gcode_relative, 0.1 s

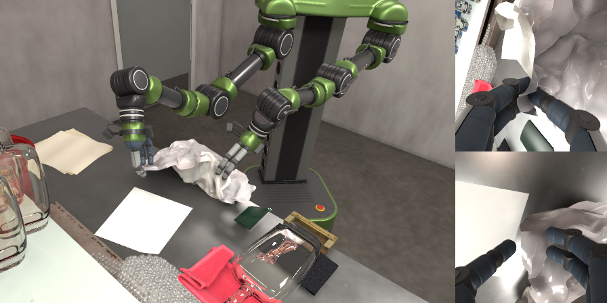R 583 -677 846, -8 15 -99, -99 10 10, 32, tips 0 -25 145, 12 24 147, -12 24 147. L 617 -457 846, 49 -65 -57, -62 20 -76, 0, tips 0 5 146, 12 -4 147, -12 -5 147. Camera 1350 -570 1403, -83 13 -55, 11 99 7

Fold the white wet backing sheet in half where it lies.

T1 G91 G1 X-0.2 Y0.4 Z-0.5 A0.0 B0.0 C0.0 S31.8
